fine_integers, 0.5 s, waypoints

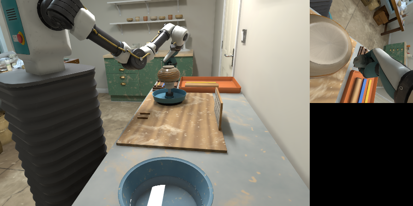R 591 -264 161, 33 -18 -93, -15 96 -24, 0, tips 15 47 121, 23 58 125, 4 57 125, -12 53 121, -27 55 109. Base. Camera -405 -890 412, 73 58 -36, 60 -80 -5
59143,-26358,16102,-2755,27924,-3054,0,1534,4708,12065,2269,5829,12527,441,5668,12456,-1205,5258,12131,-2706,5471,10916,0,0,0

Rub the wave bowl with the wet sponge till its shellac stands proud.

56330,-27491,15173,-2846,28357,-4019,0,1891,6478,11185,2026,4150,11844,476,4928,12108,-1203,5339,12130,-2799,5571,10919,18,1,2
